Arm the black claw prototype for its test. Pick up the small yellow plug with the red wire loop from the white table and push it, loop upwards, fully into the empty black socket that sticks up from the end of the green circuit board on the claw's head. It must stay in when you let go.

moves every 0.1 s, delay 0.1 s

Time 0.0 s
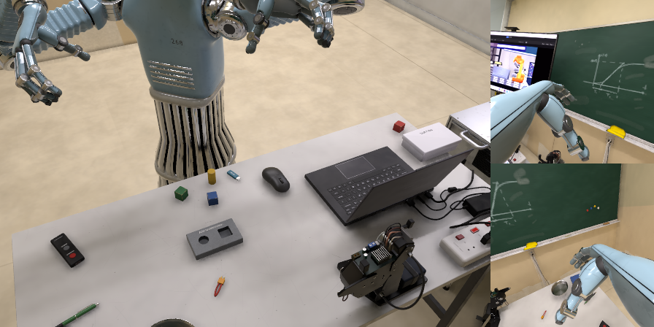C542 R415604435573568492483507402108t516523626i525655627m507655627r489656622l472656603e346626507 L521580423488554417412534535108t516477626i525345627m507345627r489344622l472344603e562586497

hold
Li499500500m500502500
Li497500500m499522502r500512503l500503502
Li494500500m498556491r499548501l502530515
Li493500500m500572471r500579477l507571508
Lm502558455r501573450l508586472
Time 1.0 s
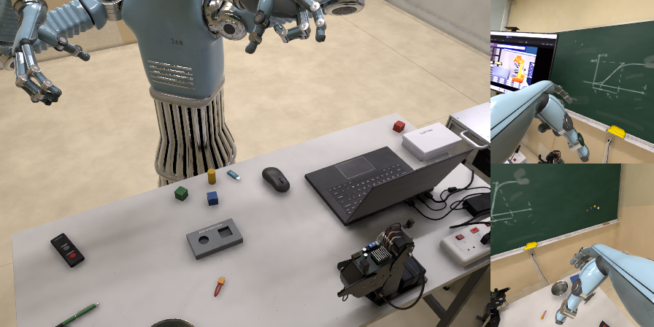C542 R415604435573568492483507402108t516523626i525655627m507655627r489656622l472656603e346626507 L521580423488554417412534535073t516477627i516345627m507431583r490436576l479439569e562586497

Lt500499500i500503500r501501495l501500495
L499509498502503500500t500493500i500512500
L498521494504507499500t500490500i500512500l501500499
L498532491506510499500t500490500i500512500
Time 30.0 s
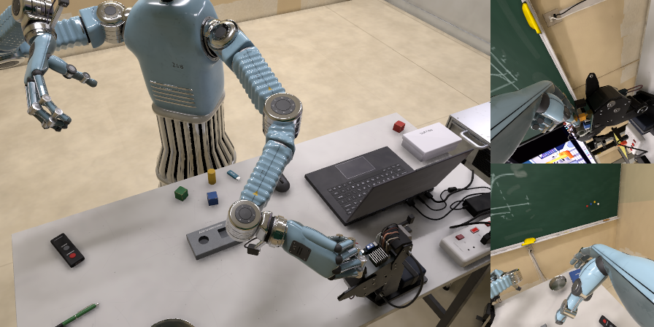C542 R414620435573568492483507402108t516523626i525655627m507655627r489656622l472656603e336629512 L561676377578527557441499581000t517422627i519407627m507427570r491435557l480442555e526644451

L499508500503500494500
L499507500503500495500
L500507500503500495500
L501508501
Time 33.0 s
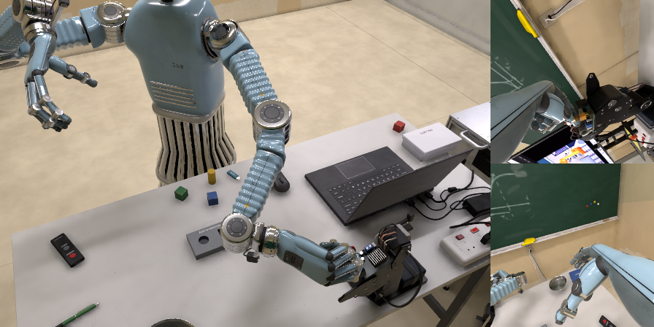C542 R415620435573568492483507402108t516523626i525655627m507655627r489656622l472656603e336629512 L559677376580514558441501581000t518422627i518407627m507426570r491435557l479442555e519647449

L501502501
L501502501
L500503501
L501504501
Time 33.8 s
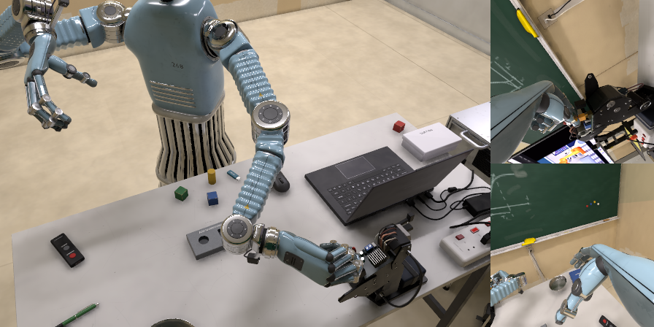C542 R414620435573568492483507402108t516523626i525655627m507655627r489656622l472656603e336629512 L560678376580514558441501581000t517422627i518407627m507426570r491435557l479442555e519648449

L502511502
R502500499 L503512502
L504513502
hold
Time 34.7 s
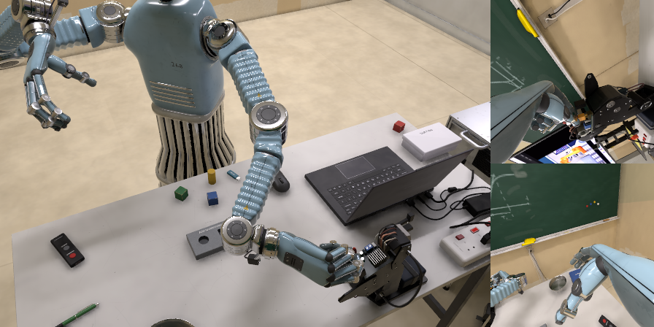C542 R414620435573568492483507402108t516523626i525655627m507655627r489656622l472656603e336630512 L560678376581513558441502581000t517422627i518406626m507426570r491435557l479442555e518649449

L501503501
L501500501
L499498501497500501500
L499496502495500500500
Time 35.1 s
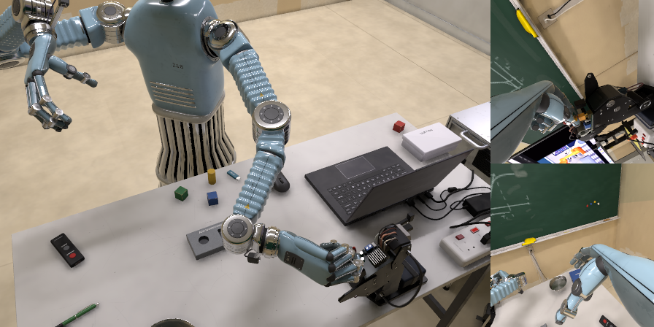C542 R415620435573568493483507402108t516523626i525655627m507655627r489656622l472656603e336630512 L560677376580514558441501581000t517422627i518407626m507426569r491435557l479442555e520648450

L499497501496500500500
L498499500
L497500500
hold
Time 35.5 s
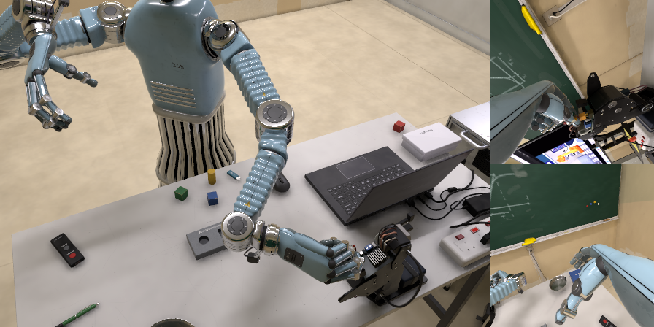C542 R415620435573568492483507402108t516523626i525655627m507655627r489656622l472656603e336629512 L559677377580517557441505581000t518422627i518407627m507426569r491435557l479442555e521648450

L500501500
L501502501
L501503501
L502503501
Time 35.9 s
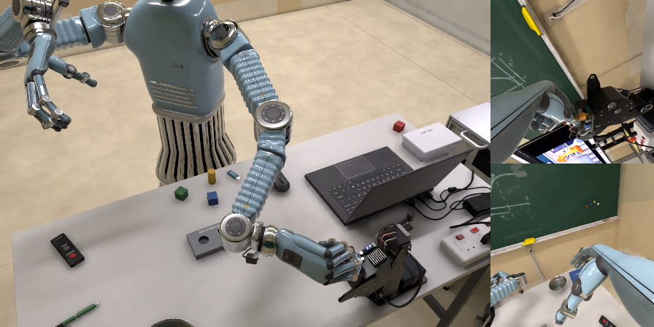C542 R414620435573568492483507402108t516523626i525655627m507655627r489656622l472656603e336629512 L559677377580517557442505581000t518422627i518407627m507426569r491435557l479442555e520648450

L503504502e502498500
L502505502
hold
hold
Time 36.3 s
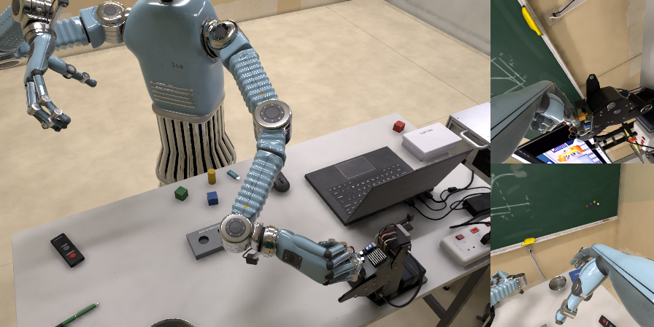C542 R414620435573568492483507402108t516523626i525655627m507655627r489656622l472656603e336629512 L559678377581517557442506581000t517422627i518406627m507426569r491435557l479442555e520647449

L502502501
L502500501
L501498501
L501496501
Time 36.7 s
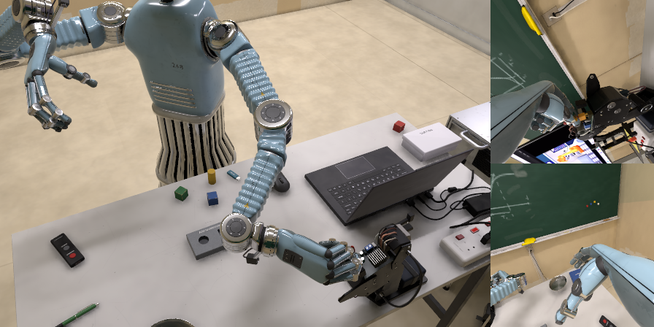C542 R415620435573568492483507402108t516523626i525655627m507655627r489656622l472656603e336630512 L559677377580517557441505581000t518422627i518407627m507426569r491435557l479442555e521647450

L500497501
hold
L500500501
L501501501
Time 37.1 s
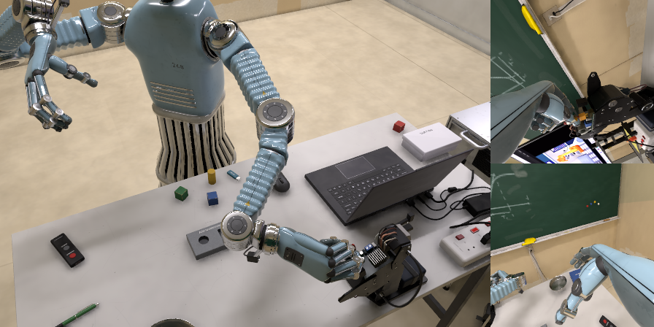C542 R415620435573568492483507402108t516523626i525655627m507655627r489656622l472656603e336629512 L559676377580517557441505581000t518422627i518407627m507427569r491435557l479442555e522647450

L500501500
hold
L499500500
L500500501
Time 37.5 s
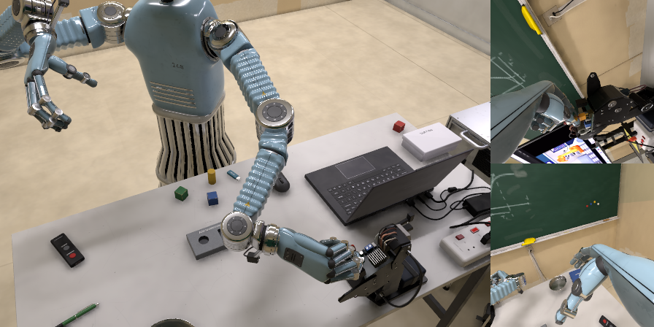C542 R414620435573568492483507402108t516523626i525655627m507655627r489656622l472656603e336629512 L559677377580517557441505581000t518422627i518407627m507427569r491435557l479442555e521647450

hold
hold
hold
L500501501
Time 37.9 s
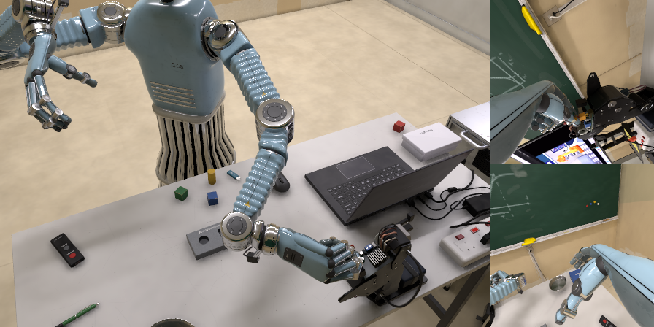C542 R414620435573568492483507402108t516523626i525655627m507655627r489656622l472656603e336629512 L559677377580517557442505581000t518422627i518407627m507427569r491435557l479442555e522647450

hold
L500502500
L500502500
L499502501
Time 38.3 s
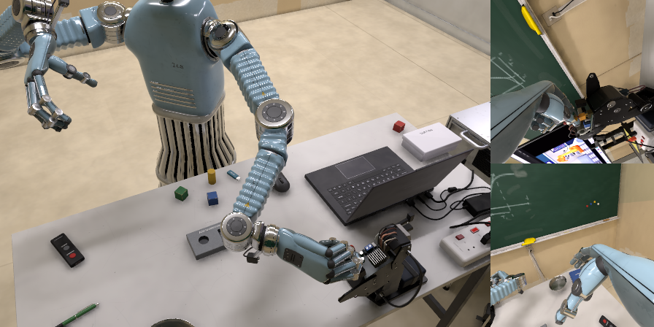C542 R414620435573568492483507402108t516523626i525655627m507655627r489656622l472656603e336629512 L559677377580517557441505581000t518422627i518407627m507427569r491435557l479442555e521647450

hold
L500502501
hold
L499502500
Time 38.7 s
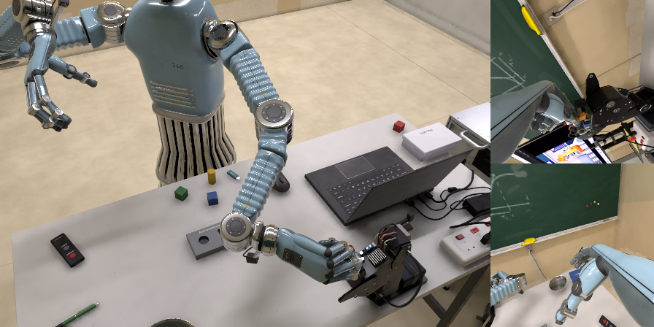C542 R414620435573568492483507402108t516523626i525655627m507655627r489656622l472656603e336629512 L559677377580517557441505581000t518422627i518406627m507427569r491435557l479442555e521647450

L499503500
L499503501
L500503501
L501504501
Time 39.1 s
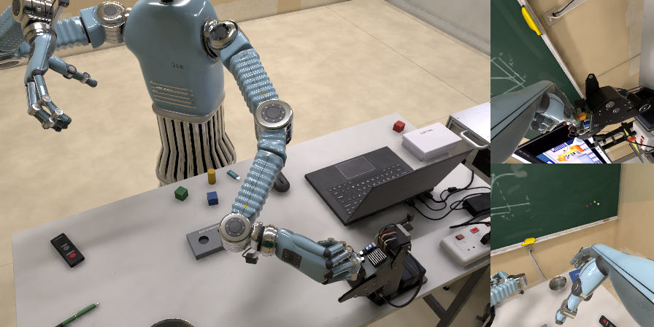C542 R414620435573568492483507402108t516523626i525655627m507655627r489656622l472656603e336630512 L559678377580517557441505581000t518422627i518406627m507427569r491435557l479442555e521647450

L502504501
L502505501
hold
L502504500
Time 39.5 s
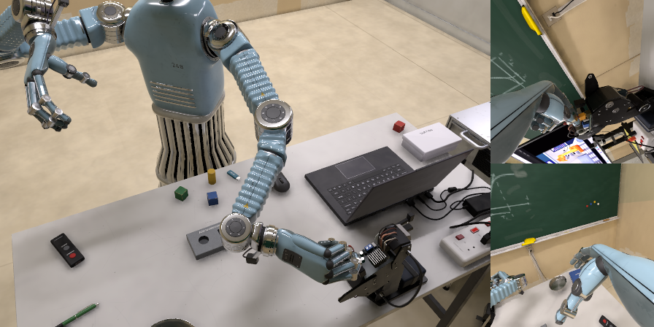C542 R414620435573568492483507402108t516523626i525655627m507655627r489656622l472656603e336630512 L559678377580517557442506581000t518422627i518406627m507427569r491435557l479442555e521648450

hold
hold
L502505501501500501500
L503506500502499502500
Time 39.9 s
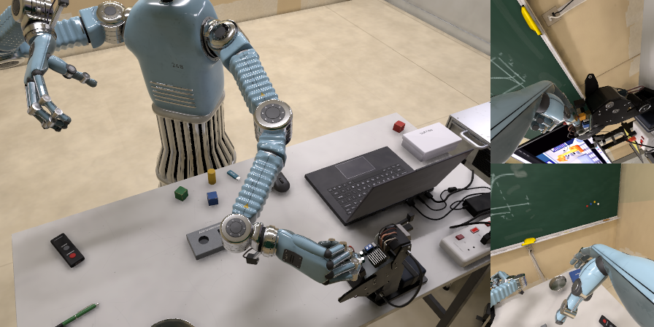C542 R414620435573568492483507402108t516523626i525655627m507655627r489656622l472656603e336630512 L559678377580517557441505581000t518422627i518407626m507427569r491435557l479442555e521648450

L503507500503499503500
L503506500502499503500
L503507501
L503508501
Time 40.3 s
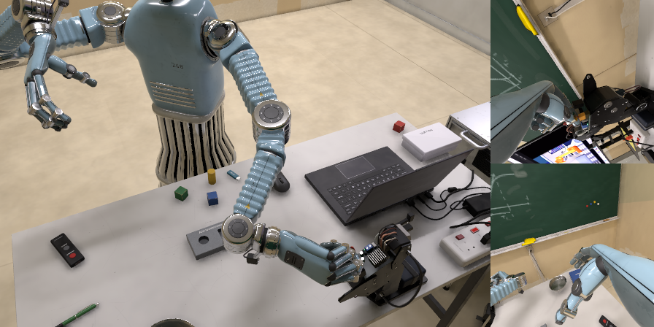C542 R414620435573568492483507402108t516523626i525655627m507655627r489656622l472656603e336629512 L560679377579518559440502580000t518422627i518407626m507427569r491435557l479442555e520648449

L503509501
L503510501
hold
hold
hold
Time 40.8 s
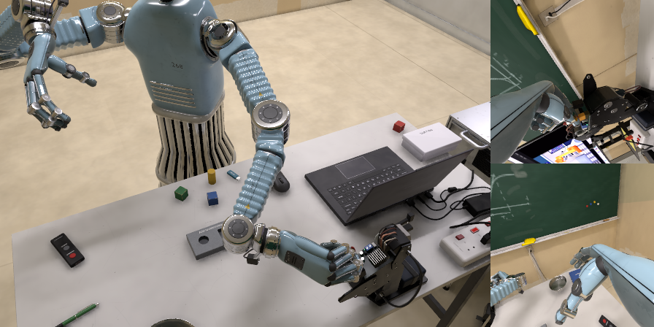C542 R414620435573568492483507402108t516523626i525655627m507655627r489656622l472656603e336630512 L560679377579518558440502580000t518422627i518407626m507427569r491435557l479442555e519648449

L502508501t501496499i501504499m500501500
L502506501t501500500i500501500m500500499l500499500
L501505500t500501500i500498500m500500499l500499500
L501504500t500499498i500496500m499501500l500500501
L501503500t499509501i499487500m499501501r500500502l501500502
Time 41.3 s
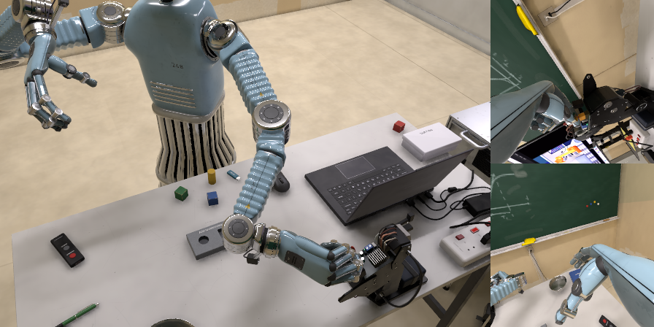C542 R414620435573568492483507402108t516523626i525655627m507655627r489656622l472656603e336630512 L560679377579518559440502580000t518424627i518406626m507426569r490435557l479441555e520648449

L501502500t499517501i499477501m499503506r500504505l501500503
Lt499515500i499476501m500504509r500501506
L503501500t499505499i499481500r500501509l501500502
Lt499498500i499489500m501501505l501500502
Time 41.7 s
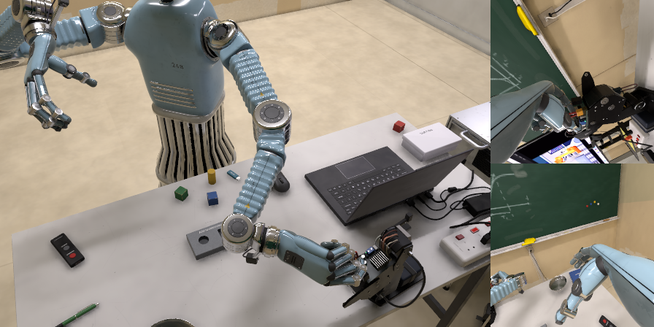C542 R414620435573568492483507402108t516523626i525655627m507655627r489656622l472656603e336629512 L559679377579518558440502580012t517436628i517387627m506430575r491437562l479441558e520648449

L500499500m501500503r500500506l501499502
L494498497i499498500m501500503l501499502
L487496495t500497497i500503500m500501501r500500503
R500500500 L479491494499500503500t499498498i500508500m500502501l501499502
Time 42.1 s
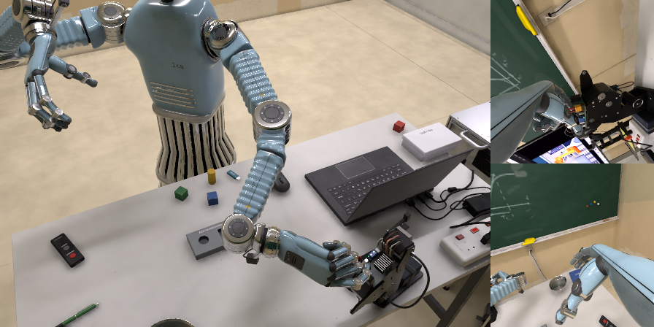C542 R415620435573568492483507402108t516523626i525655627m507655627r489656622l472656603e336629512 L559679377579518559440501580018t517437628i516376627m507429581r491437570l479441561e519647449

L473485494497500507500t499499499i501509501
L471479498495500510500i501508501
L471476501494500513500i500503500
L474476502494499514500i500501500
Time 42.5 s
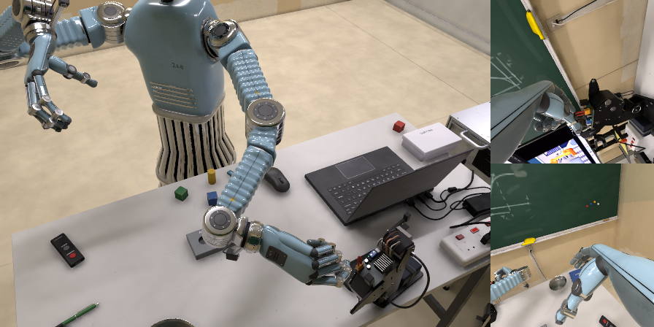C542 R415620434573568492483507402108t516523626i525655627m507655627r489656622l472656603e336629512 L548673374577528557440499580012t517436627i516386627m507430581r491437571l480440562e516644447

R500500501 L477479502495499512500
L481483502496499510500
L485487502496499508500
L492493501498500504500
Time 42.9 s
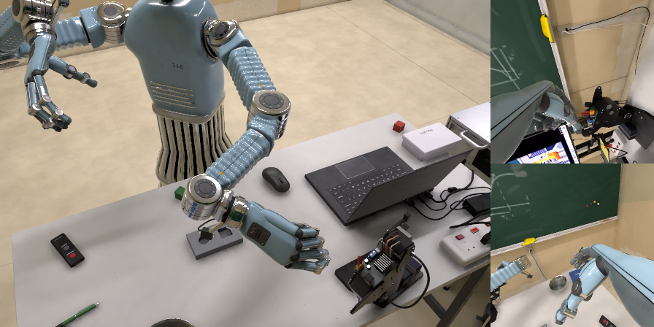C542 R415620435573568492483507402108t516523626i525655627m507655627r489656622l472656603e336629512 L536664375569548554441494580011t517436627i516387627m507430581r491437572l480440563e517637446

hold
L500499500
hold
hold
